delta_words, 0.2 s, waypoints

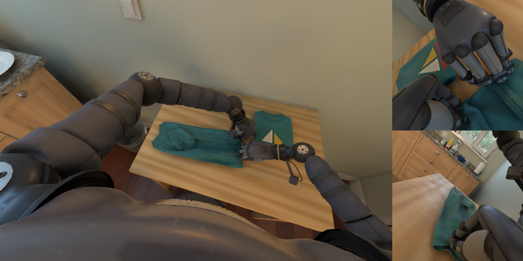R 201 624 211, -40 91 9, -89 -41 20, 0, tips 15 44 124, 22 50 125, 4 51 127, -12 47 122, -28 49 109. L 211 634 317, -11 99 3, -97 -12 22, 0, tips 15 -37 124, 21 -51 126, 3 -51 126, -12 -48 122, -28 -50 109. Camera 1430, 0 87 49, 100 0 0

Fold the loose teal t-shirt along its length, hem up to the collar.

R right 0t506538476i496476488m502485491r500501500l500501500 L right 5 near 1 tipaway 0 open 13t500506499i500486500m501485500r500485501l499482501
